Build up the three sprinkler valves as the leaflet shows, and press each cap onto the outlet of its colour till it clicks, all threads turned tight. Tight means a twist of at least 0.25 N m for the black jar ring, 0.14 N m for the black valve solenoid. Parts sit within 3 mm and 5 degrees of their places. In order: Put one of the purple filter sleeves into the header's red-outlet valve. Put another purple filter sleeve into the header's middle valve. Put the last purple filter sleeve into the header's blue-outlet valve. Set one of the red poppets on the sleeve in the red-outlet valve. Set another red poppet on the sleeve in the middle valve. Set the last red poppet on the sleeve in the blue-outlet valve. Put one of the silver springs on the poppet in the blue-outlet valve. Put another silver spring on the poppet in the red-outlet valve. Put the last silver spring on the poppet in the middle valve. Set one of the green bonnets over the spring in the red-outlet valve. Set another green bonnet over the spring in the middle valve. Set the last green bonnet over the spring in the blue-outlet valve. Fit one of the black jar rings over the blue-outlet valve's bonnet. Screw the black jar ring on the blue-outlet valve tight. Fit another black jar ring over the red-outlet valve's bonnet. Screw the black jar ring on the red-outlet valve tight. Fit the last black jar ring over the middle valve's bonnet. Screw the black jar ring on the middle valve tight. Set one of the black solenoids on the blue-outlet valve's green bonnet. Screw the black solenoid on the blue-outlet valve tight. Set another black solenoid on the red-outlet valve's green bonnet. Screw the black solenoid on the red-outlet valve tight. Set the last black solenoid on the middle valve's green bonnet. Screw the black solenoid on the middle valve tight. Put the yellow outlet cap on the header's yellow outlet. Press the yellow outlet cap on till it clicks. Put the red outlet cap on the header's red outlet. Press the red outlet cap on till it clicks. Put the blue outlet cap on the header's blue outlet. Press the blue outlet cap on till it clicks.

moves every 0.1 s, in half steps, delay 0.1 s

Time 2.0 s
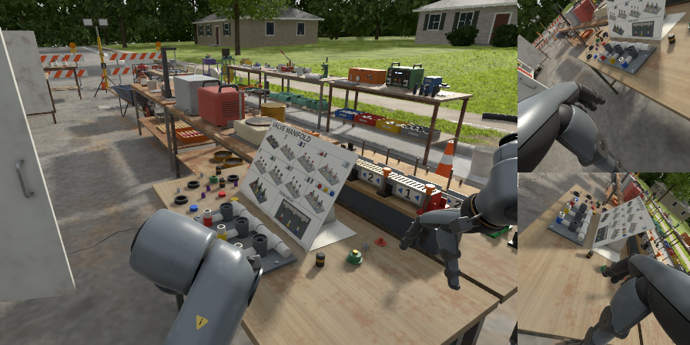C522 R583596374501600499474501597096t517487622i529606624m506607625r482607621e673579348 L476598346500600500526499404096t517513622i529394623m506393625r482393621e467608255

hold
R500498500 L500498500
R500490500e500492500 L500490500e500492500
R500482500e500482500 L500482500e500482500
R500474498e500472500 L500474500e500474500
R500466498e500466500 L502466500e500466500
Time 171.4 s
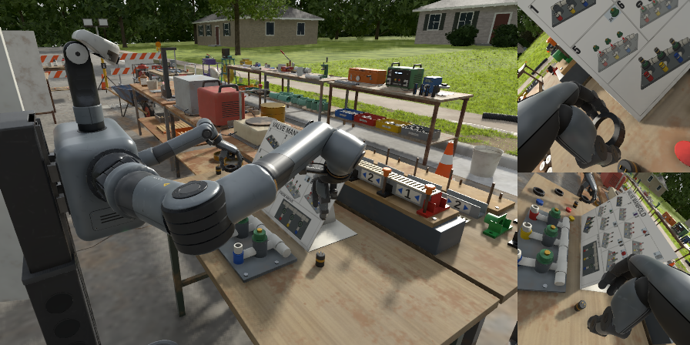C522 R541601436499600500499500600046t517516624i526578625m506578625r487540567e479559352 L466637590500600500405500470051t517488624i526421625m506421625r487459558e365619552

L508488391498490500500
L512490392500490500500
L514490393500490500500
L514488393498490500500e526524475
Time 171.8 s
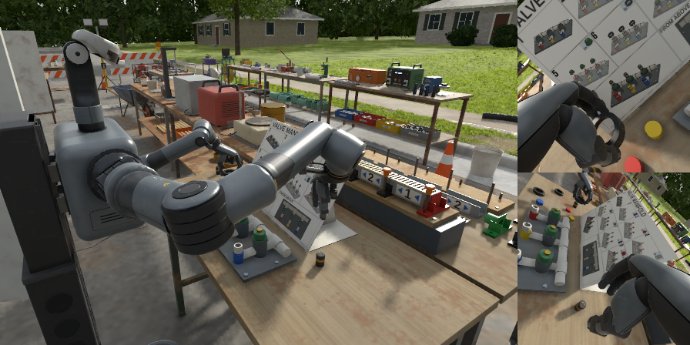C522 R541601436499600500499500600046t517516624i526578625m506578625r487540567e479558352 L468634566499600500407500462051t517488624i526421625m506421625r487458556e365624547

L518488393498488500500
L521490394500488500500
L523490394500488500500
L525488395498488500500
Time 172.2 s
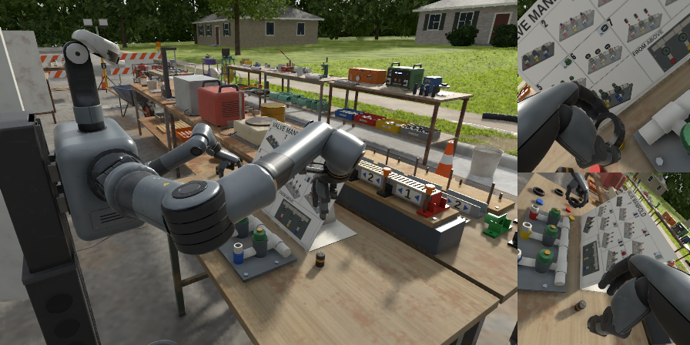C522 R541601436499600500499500600046t517516624i526578625m506578625r487540567e479558352 L472631542500600500411500454051t517488624i526421625m506421625r487458556e374629541

L527488395498488500500
L529490395500488502500
L531490396500488502500
L531488398498488500500
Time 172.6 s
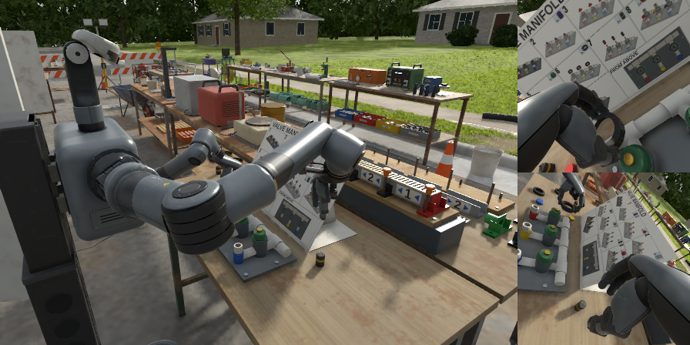C522 R541601436499600500499500600046t517516624i526578625m506578625r487540567e479558352 L478629519499600500416500446051t517488624i526421625m506421625r487458556e391630534

L533488398498490500500
L535488398500490500500e578480463
L537486405500492498500e584436525
L529490429500494500500e579406562
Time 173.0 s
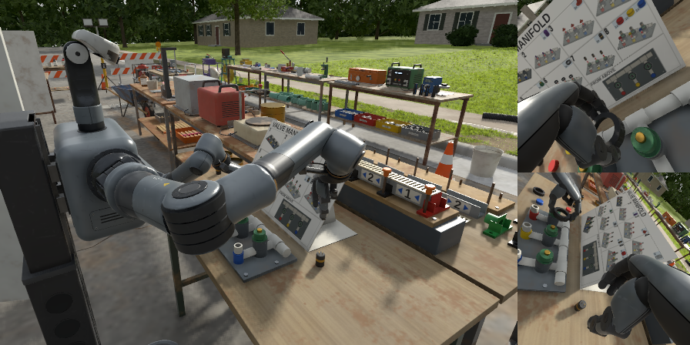C522 R541601436499600500499500600046t517516624i526578625m506578625r487540567e479558352 L486626496500600500421500439051t517488624i526421625m506421625r487458556e409623530

L521496449498494502500e564416545
L519496452496494501500e556434514
L528492434498494500500e563438488
L538492413500494500500e572438460
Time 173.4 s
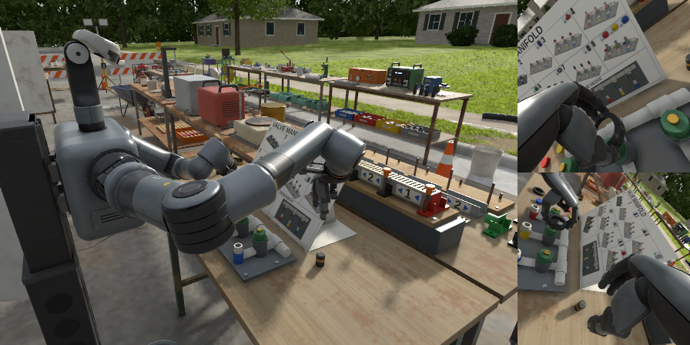C522 R541601436499600500499500600046t517516624i526578625m506578625r487540567e479558352 L491625483499600500424499435051t517488624i526421625m506421625r487458556e423607533

L540506413500492500500e564446449
L535522426498492500500e548454454
L522534453498494500500e531464472
R498498502 L508538480500494498500e515476491
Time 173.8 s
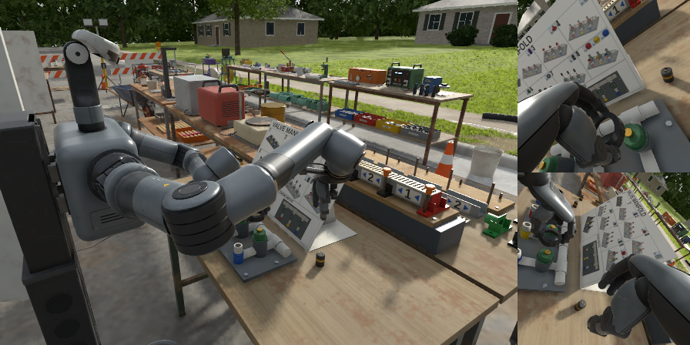C522 R541601435499600500499500600046t517516624i526578625m506578625r487540567e479558352 L499627466499600500428499430051t517488624i526421625m506421625r487458556e435596524

L503528495e506488499
Le500496502
L500502500
hold
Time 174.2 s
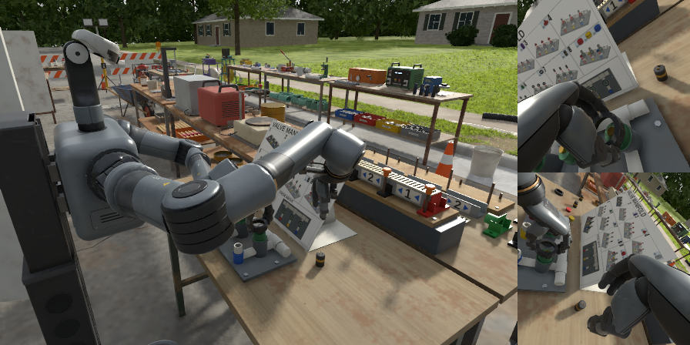C522 R541601436499600500499500600046t517516624i526578625m506578625r487540567e479558352 L500632464500600501430500429051t517488624i526421625m506421625r487458556e435594524

hold
L502506502
L507516503498500500500e503492504
L507520503e503486507
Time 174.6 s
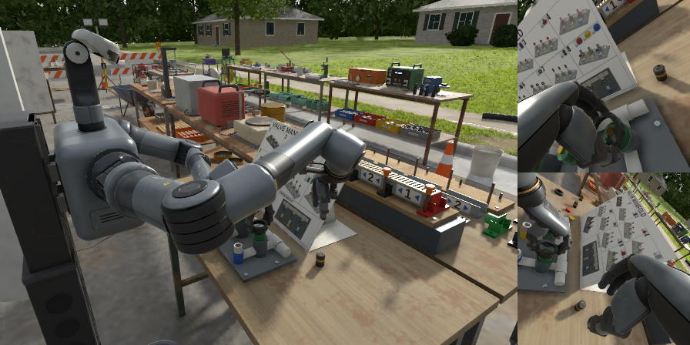C522 R541601436499600500499500600046t517516624i526578625m506578625r487540567e479558352 L500634464500600500430500429051t517488624i526421625m506421625r487458556e435595524

L503516504e503488506
L500520500e503486506
L498528498e505482505
L498530500e505484503
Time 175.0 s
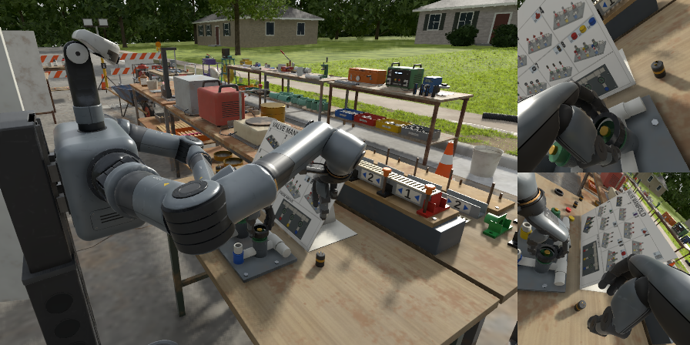C522 R541601436499600500499500600046t517516624i526578625m506578625r487540567e479558352 L501639465500600500430499429051t517488624i526421625m506421625r487458556e436591525

L500524502e503486504
L500516500e502492502
L500506500t504472495r500499500
hold
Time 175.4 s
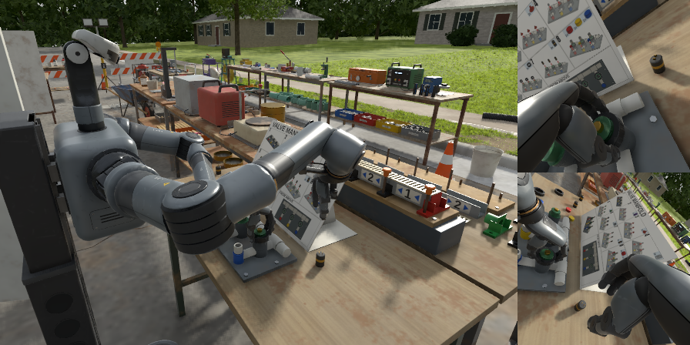C522 R541601436499600500499500600046t517516624i526578625m506578625r487540567e479558352 L501642465500600500430500429051t516488624i526421625m506420625r486458556e437589526

hold
L499502496500522500500
L499502496500548500500
L499500496498578500500e475474562
L499500494498600500500
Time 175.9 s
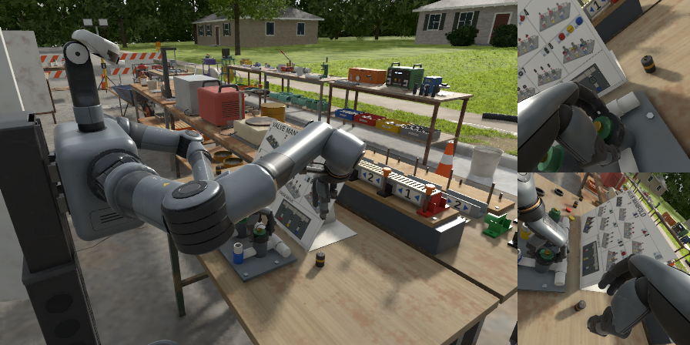C522 R541601436499600500499500600046t517516624i526578625m506578625r487540567e479558352 L501643465499600500415499448051t517488624i526421625m506420625r486457556e434585534

L497500493500610498500e461464573
L497500493500610498500e467456559
L495500493498610500500e477448541
L494502491498606500500e494426520
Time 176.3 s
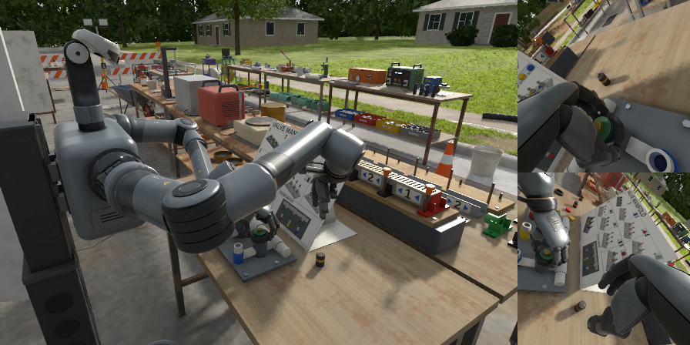C522 R541601436499600500499500600046t517516624i526578625m506578625r487540567e479558352 L501643465499600501404499527051t516488624i526421625m506420625r486457556e427575547

L494500491498590500500
L495500493498572500500
L495500493498562500500
L494498491500564500500e512522488
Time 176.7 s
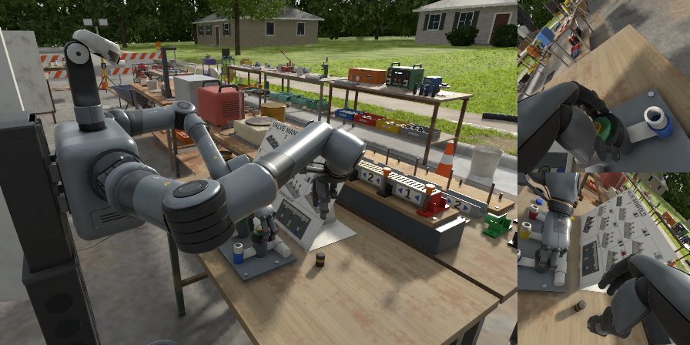C522 R541601436499600500499500600046t517516624i526578625m506578625r487540567e479558352 L501643465500600500439500579051t516488623i526422625m506420625r486457556e429562545

L494498491500570500500e508576488
L493498493498574502500e512582477
L493498495498582502500
L493496495498598502500
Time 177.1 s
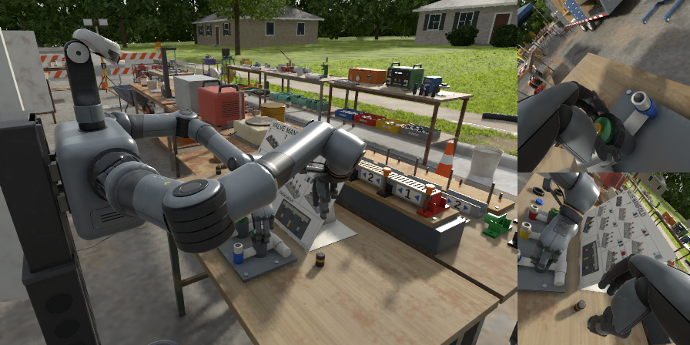C522 R541601436499600500499500600046t517516624i526578625m506578625r487540567e479558352 L500643465500600501487499599051t516489624i526422625m506421625r486457556e432577540

L493496495498596502500
L493496495498576502500
L491496494500548502500
L491496494500522502500
